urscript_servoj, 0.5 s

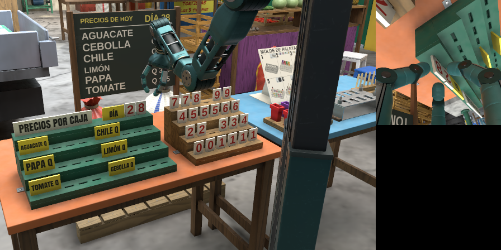R joints 46 29 95 -18 -107 -120, 411 -326 242, 24 22 -95, 34 89 30, 28, tips 0 -22 152, 19 11 152, -19 11 152. Torso joints 808. Base. Camera 60 1063 709, 14 -91 -39, -99 -16 2
servoj([0.8111, 0.5142, 1.6535, -0.3217, -1.8661, -2.0948])
rq_move(207)
set_thumb([0.000, -0.022, 0.152])
set_index([0.019, 0.011, 0.152])
set_middle([-0.019, 0.011, 0.152])
set_torso([0.808])
set_base([0.000, 0.000, 0.0000])

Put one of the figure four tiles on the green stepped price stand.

servoj([1.1470, 0.3543, 1.6843, -0.0173, -1.6957, -2.2758])
set_thumb([0.000, -0.023, 0.152])
set_index([0.020, 0.012, 0.152])
set_base([0.000, 0.000, -0.0006])
